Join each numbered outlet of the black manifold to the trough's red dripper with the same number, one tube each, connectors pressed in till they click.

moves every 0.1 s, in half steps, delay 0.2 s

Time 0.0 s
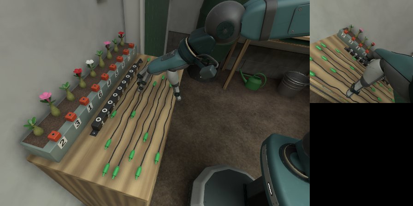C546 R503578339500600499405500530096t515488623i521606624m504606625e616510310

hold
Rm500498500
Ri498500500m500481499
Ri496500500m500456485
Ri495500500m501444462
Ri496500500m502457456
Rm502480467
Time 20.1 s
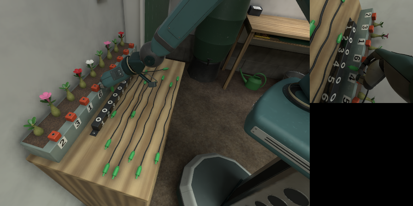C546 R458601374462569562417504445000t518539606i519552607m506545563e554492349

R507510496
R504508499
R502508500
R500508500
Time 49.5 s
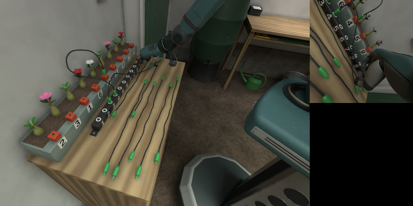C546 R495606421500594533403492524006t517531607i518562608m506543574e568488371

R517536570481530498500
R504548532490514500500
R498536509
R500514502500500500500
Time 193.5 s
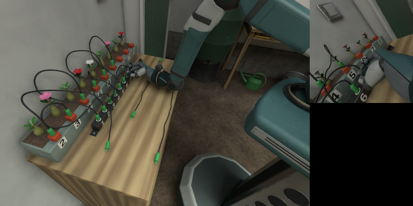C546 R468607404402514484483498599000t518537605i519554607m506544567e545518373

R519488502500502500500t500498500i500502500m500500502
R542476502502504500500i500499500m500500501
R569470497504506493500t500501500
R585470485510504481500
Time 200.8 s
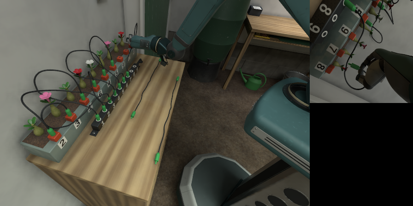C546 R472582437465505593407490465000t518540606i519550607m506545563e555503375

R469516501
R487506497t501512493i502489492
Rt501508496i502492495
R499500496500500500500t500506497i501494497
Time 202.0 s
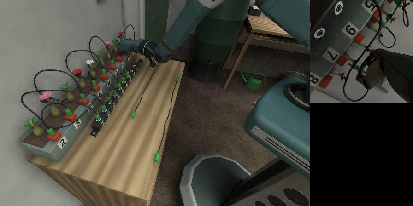C546 R463586439463508593407489464000t518540606i519550608m506545563e552507375

R503502505481502498500
R501504504487502499500
R500504502
R500506500
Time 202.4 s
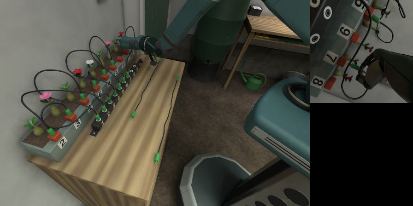C546 R464587440465522591407485467000t518540606i519550608m506545563e554504375

R500508500
R500510500
R500510500
R500512500
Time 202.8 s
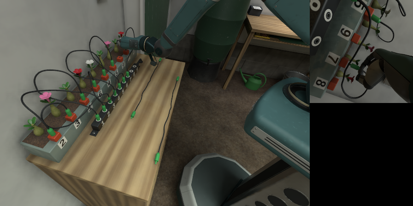C546 R464588441465523591407485468000t518540606i519550608m506545563e554505375

R500514500t501508496i502492495
Rt501509495i502491494
Rt501510494i502490493
Rt502512493i503488492
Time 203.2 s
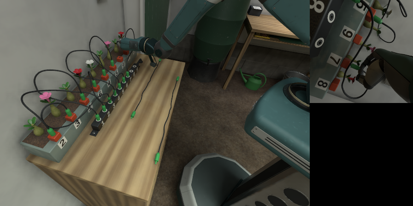C546 R464589441465523591407485468000t518540606i519550608m506545563e553506376

Rt502513492i503487491
R500510500
R500516500
R500522500t502513492
R500526500
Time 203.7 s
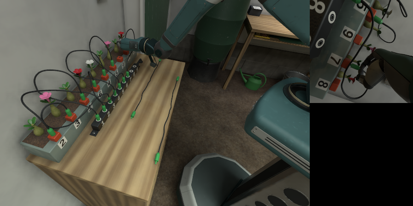C546 R464589441465523591407484468000t518540606i519550607m506545563e553506376

R502530500
R502530500
hold
hold
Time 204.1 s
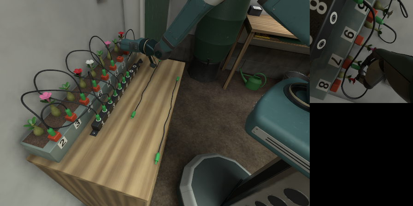C546 R464591440465523591407484468000t518541606i519550608m506545563e552508376

hold
R500512500500500498500
R500504502500500500500t501508495i502492494m500500502
R500502502t500499498i500503498m500499504
Rt500493500i499510500m500499509
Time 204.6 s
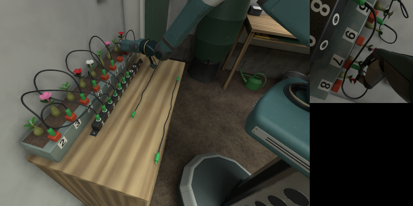C546 R464591441465523591407484468000t518541606i519550607m506545563e553507376

Rt500491501i499511501m500499506
R501498498t500491502i498510501
R506488484500498500500t500496501i499505501m500500502
R515478468t500499500i500501500m500500502
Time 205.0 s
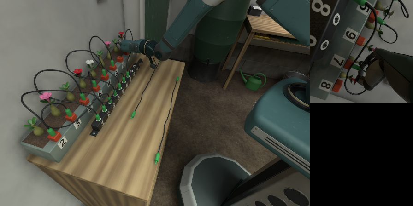C546 R464591441465523591407484468003t518534606i518560608m506544570e553507376

R537470456496498499500t500501500i500499500m500500502
R562470452491500498500i500498500m500500502
R586478456485504496500m500500502
R603490465478508495500m500500502
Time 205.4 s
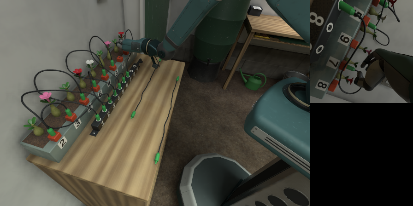C546 R469586433464525590407484467006t518532606i518563608m506543572e557498372

R608498471472510495500
R609504473466514494500
R605510474457518492500
R600516478448522490500
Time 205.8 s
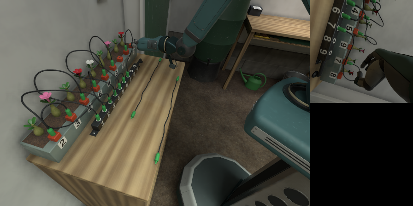C546 R490585426469541586405482474005t518532607i518562608m506543574e569485367

R592526482444526489500
R586536481443530487500
R582550482444532489500
R580562482446536489500
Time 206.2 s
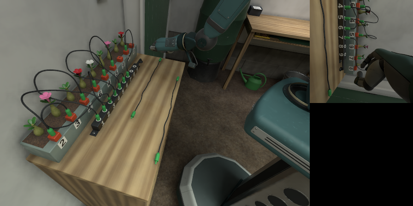C546 R510590420485571569402483496005t517532607i518562608m506543574e580476363

R579572485450538490500
R570574485456536490500
R545572483471522493500
R519564485486510495500
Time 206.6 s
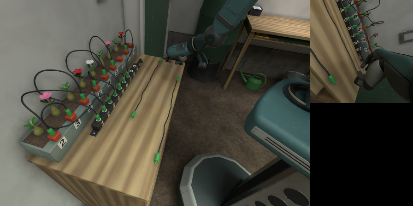C546 R527604415505592539404494526005t517532607i518562608m506543574e581477366

R504542491
hold
R500500500500500500500
hold
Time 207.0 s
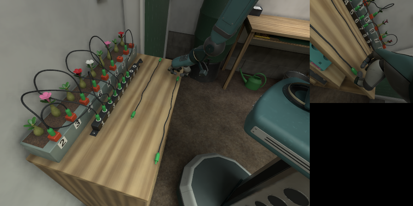C546 R531616412510595529406500533005t517532607i518562608m506543574e577481371

R500502498
R497512486500496500500
R492524477500494500500
R493532481
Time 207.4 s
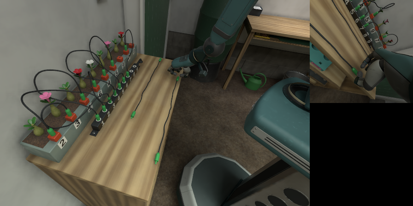C546 R531616411510595529406500533005t517532607i518562608m506543574e576482371

R496530493500498500500
R500518498
hold
hold
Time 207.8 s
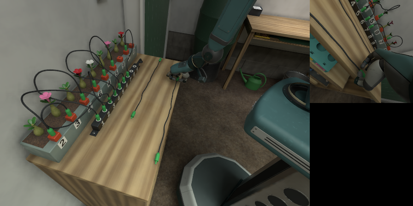C546 R530622408509595529405500530005t517532607i518562608m506543574e572486373

Rt500504500i501495500
R500502500
Rt500504500i501495500
Ri500495500
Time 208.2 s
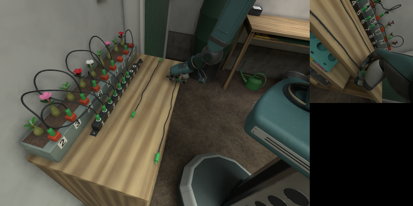C546 R530622408509595529405500530003t517534607i518560608m506543574e572486373

Rt500502500i500495500
Rt500497500i500495500
Rt500501499i500497499
Rt501507496i502493496m500500497
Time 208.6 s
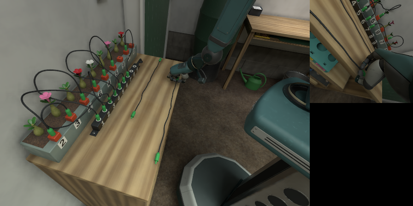C546 R530622408509595529405500530000t517537607i519554608m506543574e572486373

Rt502514492i503489492
Rt502514492i503488492m500500497
Rt501511494i501490494m500500497
Rt500506497i501495498m500500497
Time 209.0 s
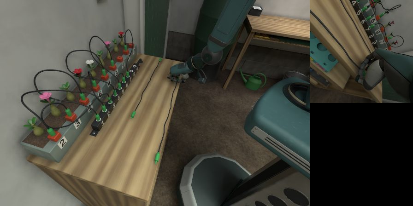C546 R530622408509595529405500530000t518538605i519551606m506543571e572486373

Rt500504498i501496499m500500497
Rt500505498m500500497
Ri500495498m500500497
Rt500506497m500500497
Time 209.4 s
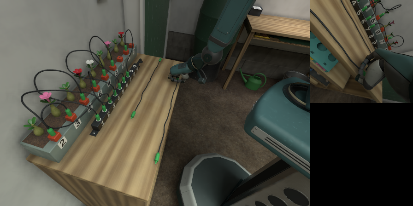C546 R530622408509595529405500530000t518538606i520551606m506543568e572486373

Rm500500497
Rm500501498
R500488500m500501498
R500464500m500501499
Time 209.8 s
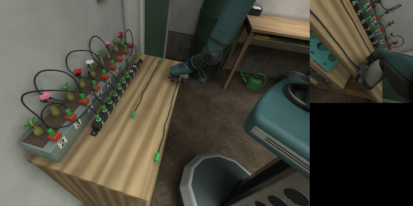C546 R530622408509595529405500530000t518538606i519551607m506543564e572486373

R494446499498506507500m500501499
R482438502493520520500
R470446503487532532500
R462458505483538539500
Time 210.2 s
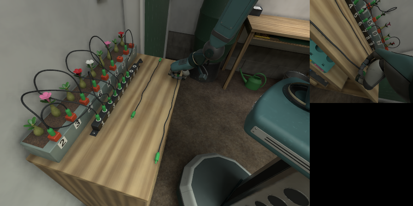C546 R529614408507596528406497533000t518538606i519551607m506545563e577480368

R460468504480538544500t500508496i501494497
R460472504478538546500t501510495i502492496
R461476501476536547500t501511494i502491495
R462478503475534549500t501512493i502490494
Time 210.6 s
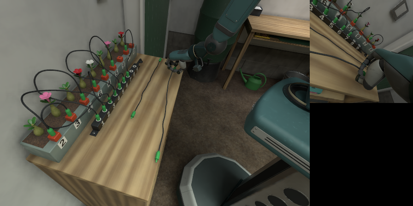C546 R521606408485597516422478558000t518538606i519551607m506545563e578478366

R460480504475532549500t501514492i502488493
R459482502473528550500t502515491i503488492
R459486502471526550500
R459488502472524552500
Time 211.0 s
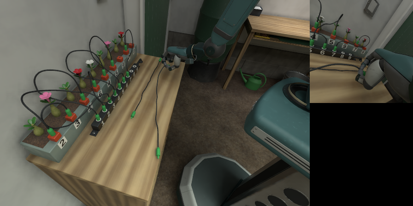C546 R511601409454589506448468579000t518539606i520550607m506545563e575481368

R460492504470522553500i503488492
R461496501467520551500
R459498502465516552500
R457498502466514554500
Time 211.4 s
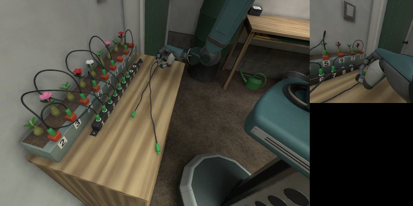C546 R502598409426567499474473593000t518539606i519550607m506545563e567488371

R447498509465512552500
R430502515465508552500t501513493i502489493
R420510519470504544500i502490493
R423520523475502533500t501511495i502491495
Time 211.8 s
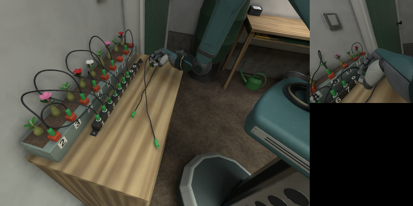C546 R490596410406534494490492599000t518539606i519550607m506545563e558499375

R437528520484500520500t501512493i502490493
R454532515t501513492i502488492
R474528511t502515491i503487491
R489514507t501513492i502489492
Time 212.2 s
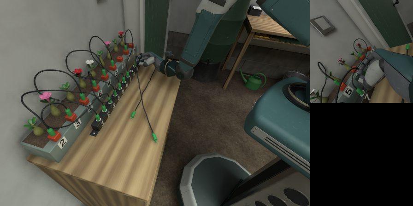C546 R475600413401512490491505599000t518539607i519550607m506545563e550511377

Rt501509495i502492495
Rt500507496i501494496
hold
R502500500500500500500
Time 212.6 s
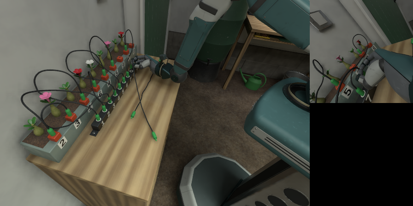C546 R473602414401512490491505599000t518539607i519550607m506545563e550513377

hold
hold
hold
hold
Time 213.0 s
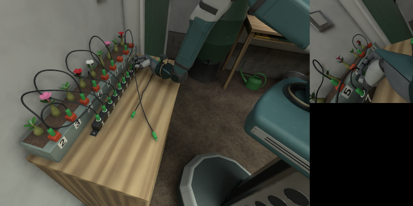C546 R473602414401512490491505599000t518539607i520550607m506545563e550513377

hold
hold
hold
hold
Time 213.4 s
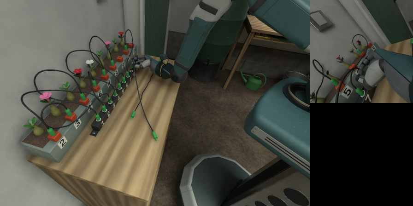C546 R473602414401512490491505599000t518539607i520550607m506545563e550513377

hold
hold
hold
hold
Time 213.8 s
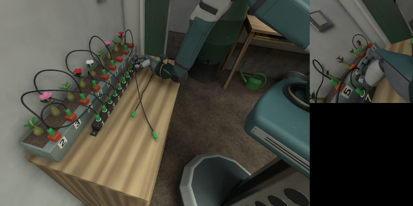C546 R473602414401512490491505599000t518539607i520550607m506545563e550513377

hold
hold
hold
hold
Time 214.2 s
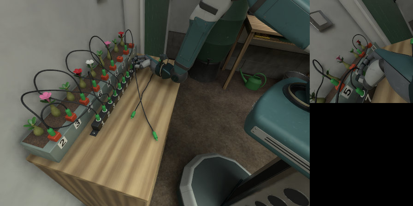C546 R473602414401512490491505599000t518539607i520550607m506545563e550513377

hold
R498500500495500495500
R496498501491500490500
R497498503488500486500
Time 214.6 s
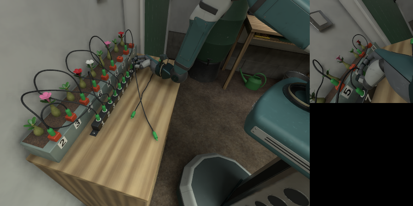C546 R473602414401512490491505599000t518539607i520550607m506545563e550513377

R497500503488500486500
R497502503489500488500
R497502503489500488500
R497502503488500486500
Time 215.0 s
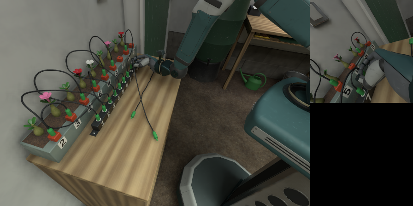C546 R472603415403520489492514599000t518539607i520550607m506545563e552508375

R497502503491500488500
R499504502494500491500
R499504502
R500506500
